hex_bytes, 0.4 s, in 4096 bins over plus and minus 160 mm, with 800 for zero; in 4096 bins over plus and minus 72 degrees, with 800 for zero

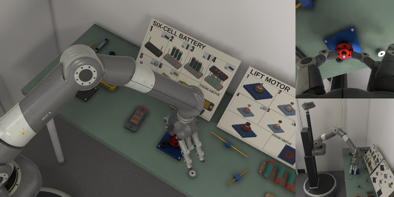R 230 1137 614, 0 100 0, 54 0 -84, 36, tips 0 -31 158, 30 125 157, 0 28 160, -30 124 157. Camera 1984, 8 81 58, 100 -10 0

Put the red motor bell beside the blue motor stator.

800802808800800800DB08008727FF80080080080078C801800800800
